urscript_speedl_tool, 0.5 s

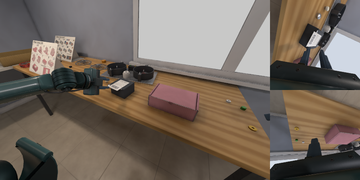R 416 234 209, 0 83 56, -100 0 1, 0. L -148 258 455, 40 51 76, 4 -84 54, 30. Base. Head 21 33. Camera 1197, 0 55 84, 100 0 0

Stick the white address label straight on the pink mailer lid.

speedl(in_tool([0.000, 0.000, 0.000, 0.00, 0.00, 0.00]), a=5) # right
rq_move(255) # right
speedl(in_tool([0.032, -0.065, 0.054, -0.23, -0.25, 0.49]), a=5) # left
rq_move(185) # left
set_base([0.000, 0.000, 0.000])
set_head([0.00, 0.00])
